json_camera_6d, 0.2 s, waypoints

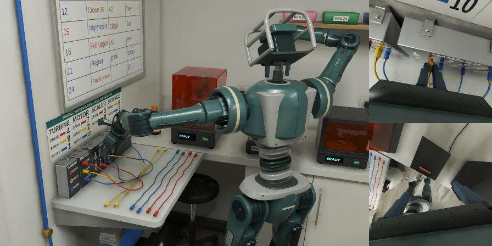R 455 -240 1778, -2 94 33, 91 -12 40, 110. L -359 137 1645, -50 76 42, 29 -31 91, 12. Base. Camera 773, 2 -95 -33
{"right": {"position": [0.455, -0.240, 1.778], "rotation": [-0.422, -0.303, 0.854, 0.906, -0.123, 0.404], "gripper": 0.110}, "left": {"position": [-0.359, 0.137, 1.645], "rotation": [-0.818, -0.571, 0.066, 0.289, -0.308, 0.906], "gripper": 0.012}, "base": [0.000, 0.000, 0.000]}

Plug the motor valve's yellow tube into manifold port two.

{"right": {"position": [0.455, -0.240, 1.778], "rotation": [-0.422, -0.303, 0.854, 0.906, -0.123, 0.404], "gripper": 0.110}, "left": {"position": [-0.369, 0.136, 1.647], "rotation": [-0.815, -0.575, 0.073, 0.297, -0.306, 0.904], "gripper": 0.000}, "base": [0.000, 0.000, 0.000]}
